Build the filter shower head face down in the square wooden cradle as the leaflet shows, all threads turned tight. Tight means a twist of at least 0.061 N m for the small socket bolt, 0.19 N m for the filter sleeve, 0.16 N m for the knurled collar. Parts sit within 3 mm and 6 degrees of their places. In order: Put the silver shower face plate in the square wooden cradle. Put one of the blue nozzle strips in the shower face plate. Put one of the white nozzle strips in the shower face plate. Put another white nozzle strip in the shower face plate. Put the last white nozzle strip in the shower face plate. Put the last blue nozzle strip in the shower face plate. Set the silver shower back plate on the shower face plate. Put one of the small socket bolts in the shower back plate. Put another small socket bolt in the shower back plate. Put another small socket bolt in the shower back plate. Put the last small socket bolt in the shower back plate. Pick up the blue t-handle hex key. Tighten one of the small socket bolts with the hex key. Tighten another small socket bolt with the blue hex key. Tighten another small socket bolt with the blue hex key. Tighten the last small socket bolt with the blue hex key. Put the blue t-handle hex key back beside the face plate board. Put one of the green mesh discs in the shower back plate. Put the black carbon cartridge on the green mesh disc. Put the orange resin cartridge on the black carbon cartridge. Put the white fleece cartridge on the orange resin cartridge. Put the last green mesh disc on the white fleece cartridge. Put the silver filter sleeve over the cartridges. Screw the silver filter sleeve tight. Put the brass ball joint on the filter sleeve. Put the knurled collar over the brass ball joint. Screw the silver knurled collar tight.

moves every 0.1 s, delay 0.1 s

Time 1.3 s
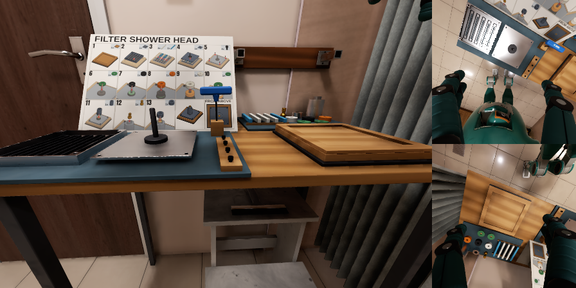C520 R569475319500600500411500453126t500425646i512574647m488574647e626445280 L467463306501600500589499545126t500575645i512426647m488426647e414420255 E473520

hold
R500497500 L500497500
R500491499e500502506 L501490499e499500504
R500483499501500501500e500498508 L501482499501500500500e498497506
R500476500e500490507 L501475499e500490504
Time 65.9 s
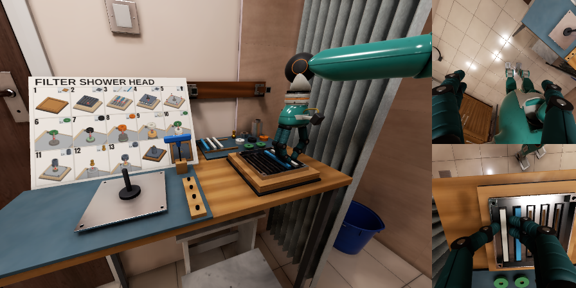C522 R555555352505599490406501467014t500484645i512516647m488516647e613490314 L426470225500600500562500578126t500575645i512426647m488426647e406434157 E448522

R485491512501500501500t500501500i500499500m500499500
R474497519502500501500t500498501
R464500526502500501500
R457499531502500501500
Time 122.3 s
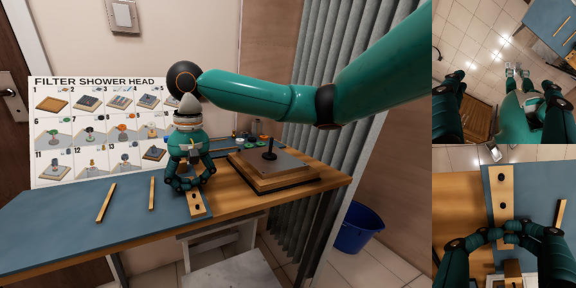C522 R486564327500600500406500467000t500491628i512509630m488506630e559517332 L426469225500600500562499578126t500575645i512426647m488426647e405434157 E448522

R500500500
R500497500e500495503
R500493500m500499500e500491505
R500491500i500497499e500489506
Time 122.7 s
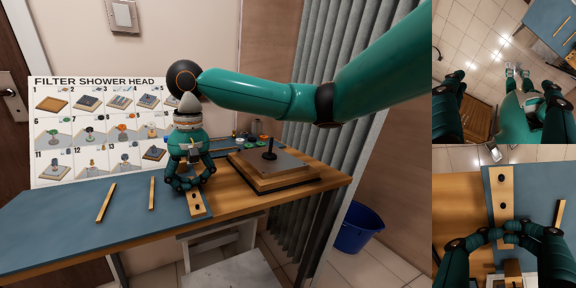C522 R486563326500600500406500467000t500491628i512508630m488506630e559516332 L426469225500600500562500578126t500575645i512426647m488426647e405434157 E448522

R500490500e499489506
R500491500i500497499e499491504
R501490501e500492503
R503484502e502485506
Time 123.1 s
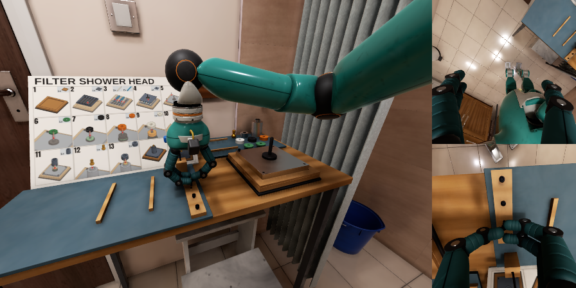C522 R486559327500600500406500467000t500491628i512508630m488505630e559512334 L426469225500600501562499578126t500575645i512426647m488426647e406434157 E448522

R508479505500502500500t500502500e507477509
R517477513500511500500e517475508
R526478520499520500500
R536482526499523499500
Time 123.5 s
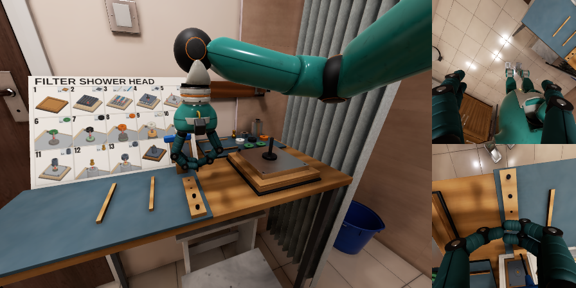C522 R491550331500600500403500477000t500491629i512508630m488505630e563503337 L426469225500600500562499578126t500575645i512426647m488426647e406433157 E448522

R541485530500523499500
R543489532500523500500
R543491532499524500500
R544492532499525500500
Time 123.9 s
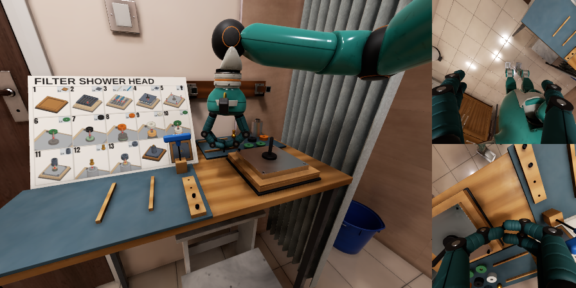C522 R508544343500600500401500512000t500491629i512508631m488505630e580492336 L426469225500600501562499578126t500575645i512426647m488426647e405433157 E448522

R543492532500525499500e533473486
R543491533500525499500e528485485
R544492533500525500500e526493484
R545493533500525500500
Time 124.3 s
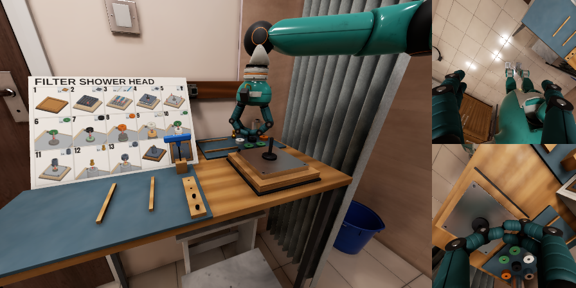C522 R527540357500600500412500547000t500491629i512508631m488505630e595482330 L426469225500600501562499578126t500575645i512426647m488426647e406434157 E448522

R544495532500525499500
R540500529500525499500
R535507526500524499500
R527517521500518499500
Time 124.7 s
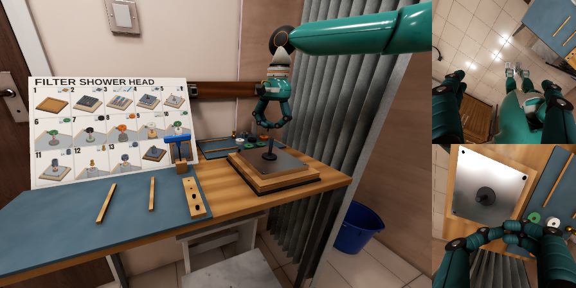C522 R545539370499600500435500576000t500491629i512508631m488505630e603482324 L426469225500600500562499578126t500575645i512426647m488426647e406434157 E448522

R520524516500511500500
R511525509500505500500
R504521504
R500514501
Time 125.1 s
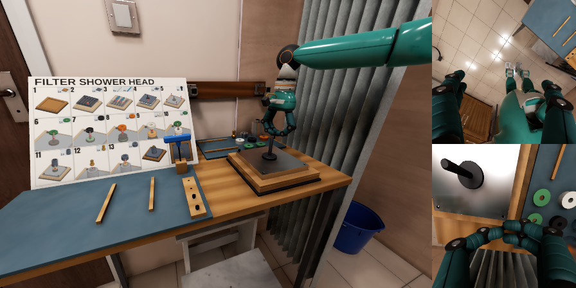C522 R552549376500600500447500585000t500492629i512508631m488505630e605486323 L426469225500600500562499578126t500575645i512426647m488426647e406434157 E448522

R500509500
hold
hold
hold
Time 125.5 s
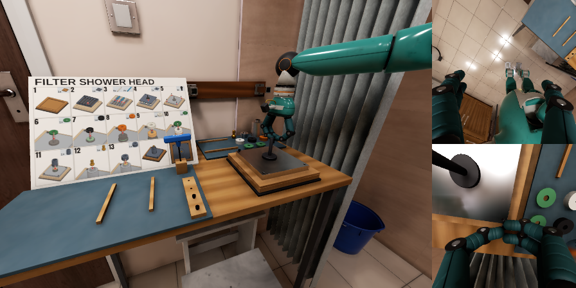C522 R552552376500600500447500585000t500492629i512508631m488505630e604488323 L426469225500600500562500578126t500575645i512426647m488426647e406434157 E448522

R500503498
R500506497
R500507498
R500506499
hold
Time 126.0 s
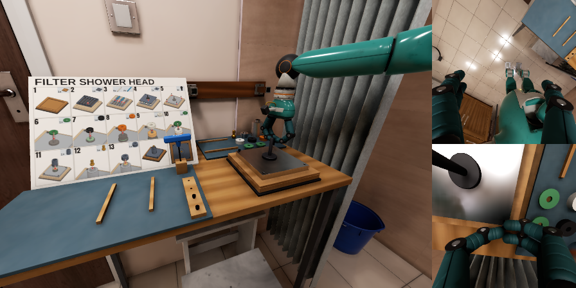C522 R553554375500600500447500585000t500492629i512508631m488505630e605489322 L426469225500600500562500578126t500575645i512426647m488426647e406434157 E448522

hold
Rt500503499i500497499m500499500
hold
hold
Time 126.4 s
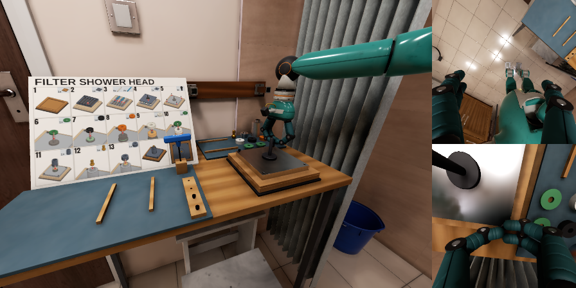C522 R553555375500600500447500585000t500492629i512508631m488505630e605489322 L426469225500600500562500578126t500575645i512426647m488426647e406434157 E448522

R500500501496500500500
R499499501492500500500
R498499501490500500500
R499500501490500500500
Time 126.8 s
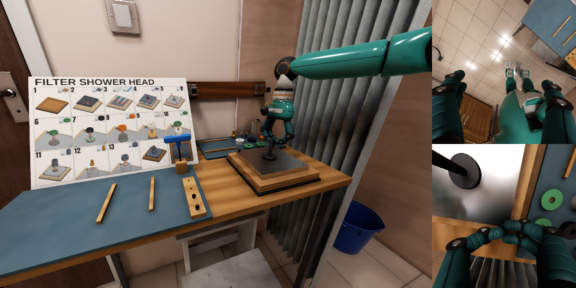C522 R552554375500600494447505585000t500492630i512508631m488504630e602489324 L426469225500600500562500578126t500575645i512426647m488426647e406434157 E448522

R500500501493500500500
R500500500
R500500499500500500500
hold
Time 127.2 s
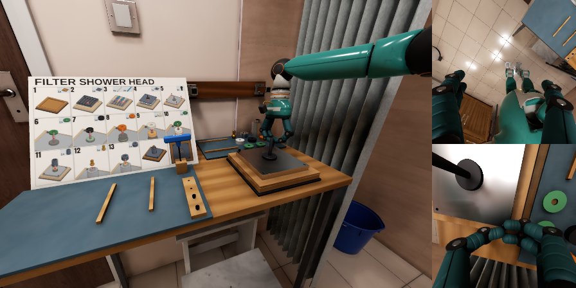C522 R552554375500599484447513584000t500492630i512508631m488504630e599490326 L426469225500600500562500578126t500575645i512426647m488426647e406434157 E448522

hold
R500500500505500499500
R501500500510500498500
R501500499512500498500
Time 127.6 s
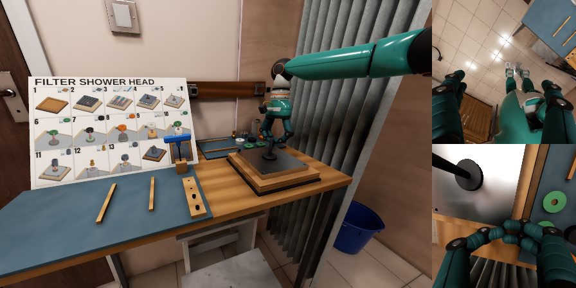C522 R552554375500599487447511584000t500492630i512508631m488504630e600490326 L426469225500600500562500578126t500575645i512426647m488426647e406434157 E448522

R501500499511500499500
R500501500507500499500
R500503501
R500503501
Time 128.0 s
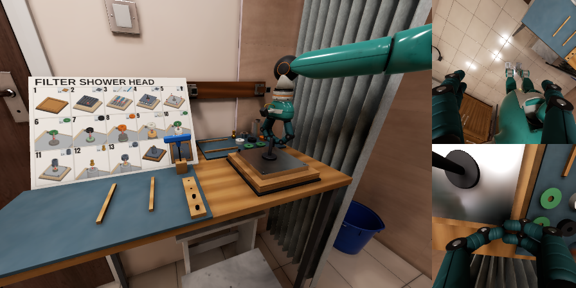C522 R553555375503600502447500585000t500492630i512508631m488504630e604488323 L426469225500600500562499578126t500575645i512426647m488426647e406434157 E448522

R500503500
R500503499
R500504500
R500504500
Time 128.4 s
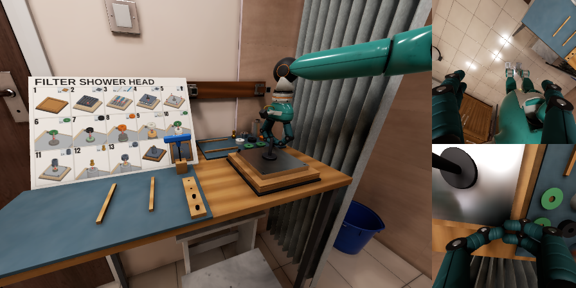C522 R553556375503600502447500585000t500492630i512508631m488504630e604489323 L426469225500600500562499578126t500575645i512426647m488426647e406434157 E448522

R500503500
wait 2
Rt500501499i500498499
Rt500500501i500499500
Rt500498500i500502500m500502500
Rt500497500i500503500m500503500
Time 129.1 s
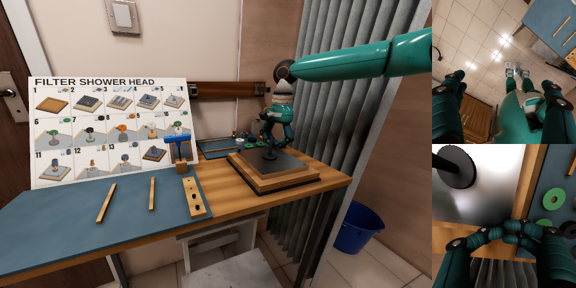C522 R553557376503600502447500585000t500492630i512508631m488504630e604489323 L426469225500600500562499578126t500575645i512426647m488426647e406434157 E448522

Rt500496500i500504500m500505500
Rt500492501i500507500m500509501
Rt500494500i500505500
hold
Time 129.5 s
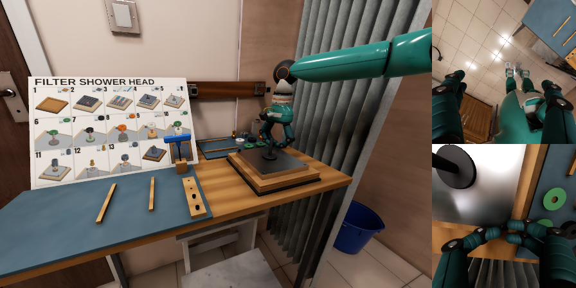C522 R553557375503600502447500585009t500486630i512514631m488511630e604489323 L426469225500600500562500578126t500575645i512426647m488426647e406434157 E448522

Ri500500499m500503500
hold
hold
hold
R500494500
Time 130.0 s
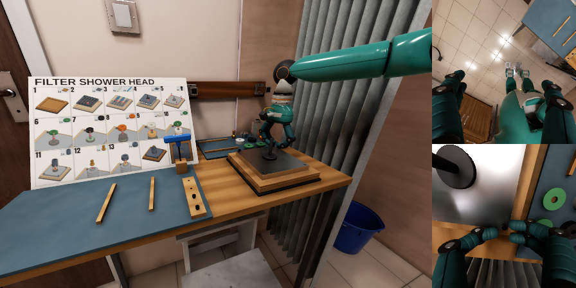C522 R553557375503600502447500585014t500483629i512515630m488515630e604489323 L426469225500600500562500578126t500575645i512426647m488426647e406434157 E448522

R500488500
R500481499
R498476498
R493467493
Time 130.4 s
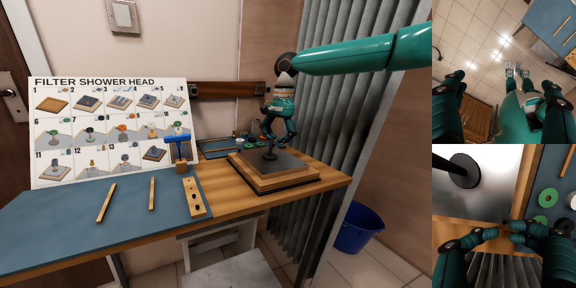C522 R552551375503600502447499585014t500483629i512515630m488515630e605487323 L426469225500600500562500578126t500575645i512426647m488426647e406434157 E448522

R487463487500498500500
R483471484500492500500
R481484482499485500500
R477493480499481500500
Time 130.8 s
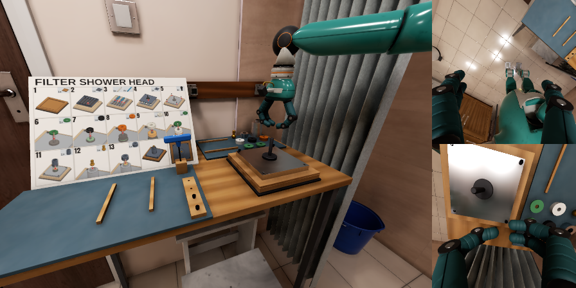C522 R546538370502600503440499580014t500483629i512515630m488515630e605481323 L426469225500600500562499578126t500575645i512426647m488426647e406434157 E448522

R474499478499480500500
R471504474499480500500e491492507
R469507472500481500500
R468509472500481500500
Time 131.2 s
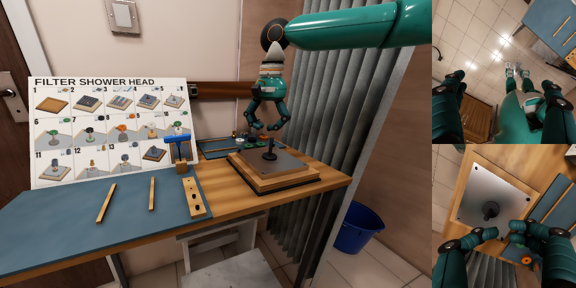C522 R535538360502600502420500560014t500483629i512515630m488515630e602479326 L426469225500600500562500578126t500575645i512426647m488426647e406434157 E448522

R468510472499481501500
R468509471499481501500
R468509471499480501500
R468509472499480501500
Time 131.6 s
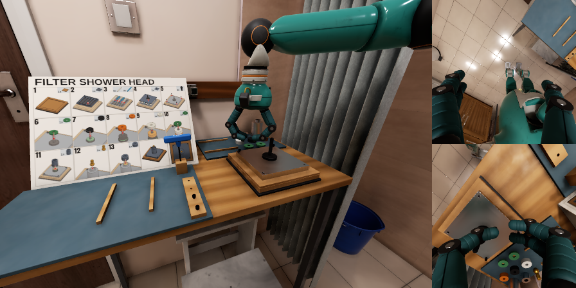C522 R521542347502600502406501534014t500483629i512515630m488515630e594479330 L426469225500600500562500578126t500575645i512426647m488426647e406434157 E448522

R468510472499481500500
R467510471500481500500
R467510471500481501500
R465511469499481501500
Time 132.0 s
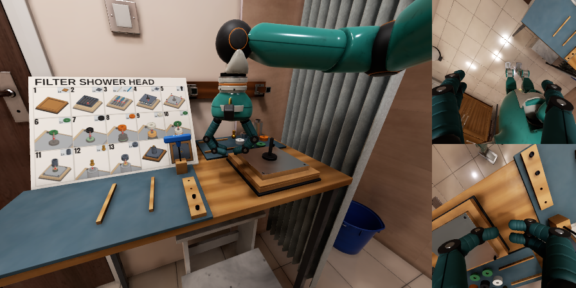C522 R507547335501600502400501506014t500483629i512515630m488515630e583490335 L426469225500600500562500578126t500575645i512426647m488426647e406434157 E448522

R464513468499481500500
R467515470500481500500
R473516476500482501500
R481518483499486501500
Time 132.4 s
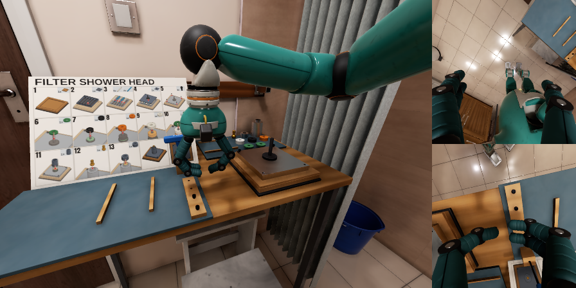C522 R493553322501600501402501478014t500483629i512515630m488515630e566502337 L426470225500600500562500578126t500575645i512426647m488426647e406434157 E448522

R489517490499491500500
R495511496
R498504499500499501500
hold
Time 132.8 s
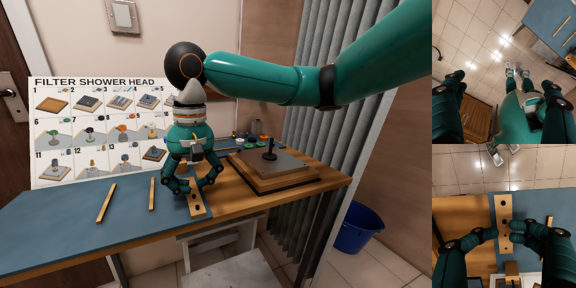C522 R488559318501600500406501467014t500483629i512515630m488515630e560507336 L426469225500600500562500578126t500575645i512426647m488426647e406434157 E448522

hold
R501505500
R500509500
R500510500
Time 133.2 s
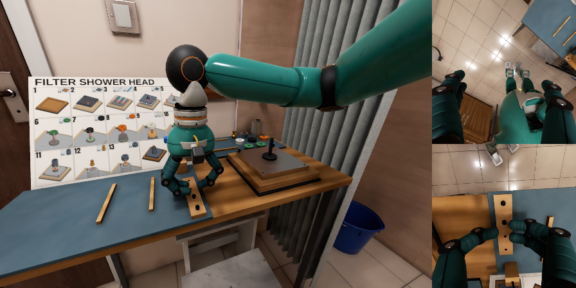C522 R489560318500600500406500467014t500483629i512515630m488515630e560508336 L426470225500600500562499578126t500575645i512426647m488426647e406434157 E448522

R500507500
R500505500
R500504500
R500505500
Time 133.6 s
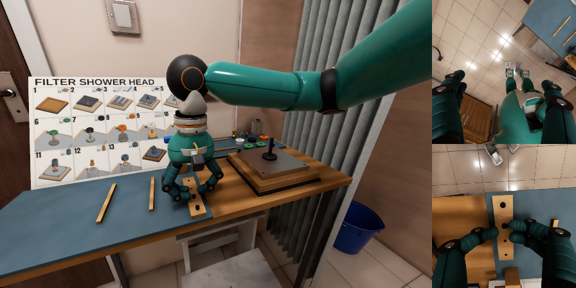C522 R488563318500600500406500467014t500483629i512515630m488515630e560509335 L426469225500600500562499578126t500575645i512426647m488426647e406434157 E448522

R500504500
R500502500
Rt500505500i500496500m500496500
Ri500495500m500495500
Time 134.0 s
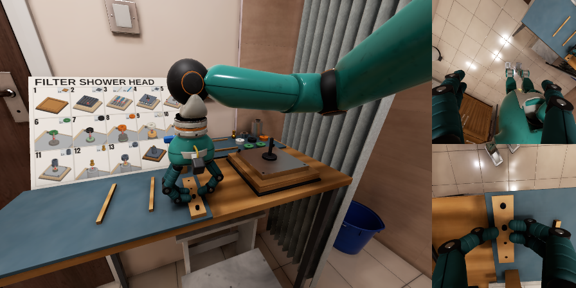C522 R488564318500600500406500467014t500484629i512515630m488515630e561510335 L426469225500600500562499578126t500575645i512426647m488426647e406434157 E448522

Rt500505500
Rt500503500i500495500m500495500
Rt500503500i500495500m500495500
Ri500495500m500495500
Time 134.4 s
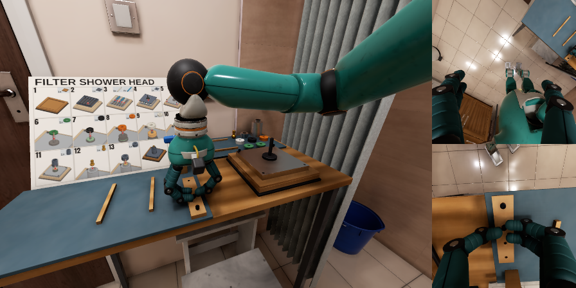C522 R488564318500600500406500467003t500489629i512509630m488509630e561510335 L426470225500600500562499578126t500575645i512426647m488426647e406434157 E448522

Rt500499500i500499500m500501500
Rt500500499i500499499m500500499
Rt500502499m500500499
Rt500502499
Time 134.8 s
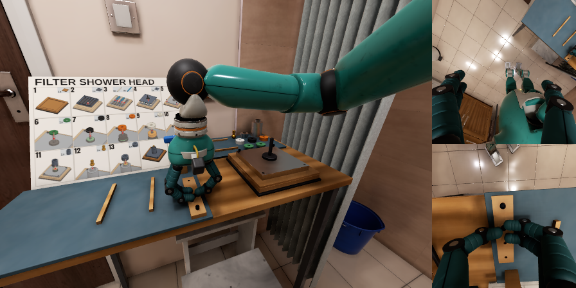C522 R488564318500600500406500467001t500489629i512508630m488507630e561510335 L426470225500600500562499578126t500575645i512426647m488426647e406434157 E448522

Rt500503499i500498499m500498499
Rt500502499
Ri500497499
Rm500499500
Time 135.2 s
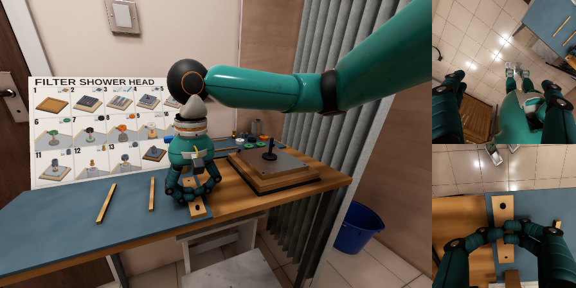C522 R488564318500600500406500467000t500491628i512508630m488506629e561510335 L426470225500600500562499578126t500575645i512426647m488426647e406434157 E448522

R500497500
R500493500
R500491501
R500492501i500497499
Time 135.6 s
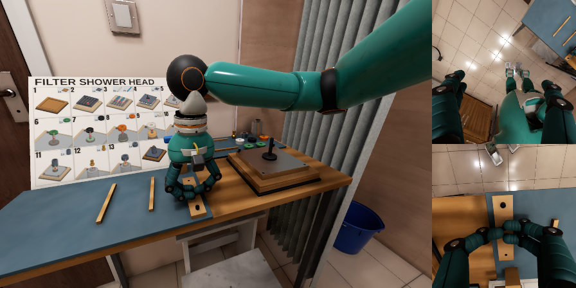C522 R488562318500600500406500467000t500491628i512507630m488505629e561509335 L426469225500600500562500578126t500575645i512426647m488426647e406434157 E448522

R502492501500501500500
R504492501500503500500
R511493503500509500500t500502499
R519494506500516499500
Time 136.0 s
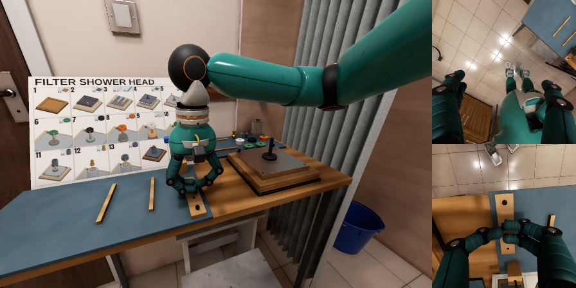C522 R490559319500600500405500470000t500491628i512507630m488505629e561507336 L426469225500600500562499578126t500575645i512426647m488426647e406434157 E448522

R524493508499521499500
R526493508499523500500m500499500e528492497
R527494509500524500500
R527495509500524500500
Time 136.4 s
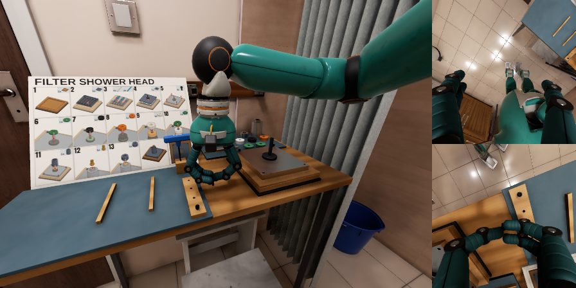C522 R500556322500600500400500501000t500491628i512507630m488505629e571503335 L426469225500600500562499578126t500575645i512426647m488426647e406433157 E448522

R526493509500524500500
R528494509499523499500
R533493511499523499500
R538492513499524500500
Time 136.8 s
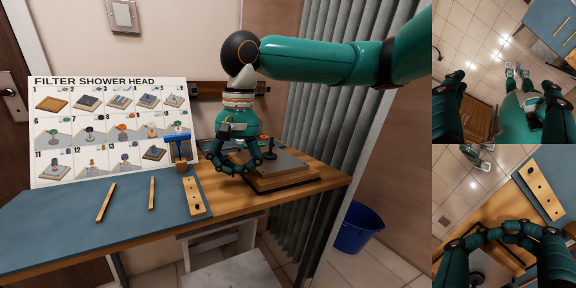C522 R512553326500600500407500536000t500491628i512507630m488504629e584496333 L426469225500600501562499578126t500575645i512426647m488426647e405433157 E448522

R537493512500524500500
R532495510500523499500
R526497509500523499500
R520499507500523500500
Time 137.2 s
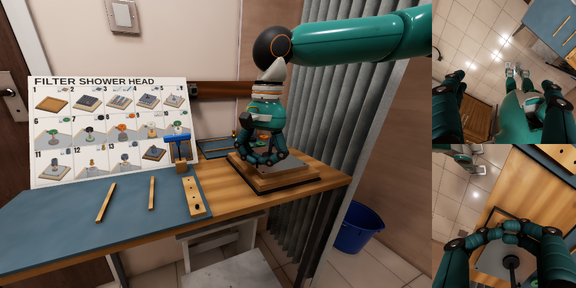C522 R527550331500600500425500566000t500491628i512507631m488504629e599483327 L426469225500600501562499578126t500575645i512426647m488426647e405434157 E448522

R514503505500520500500
R509505503499515500500
R504506502500508499500
R501506500500503499500
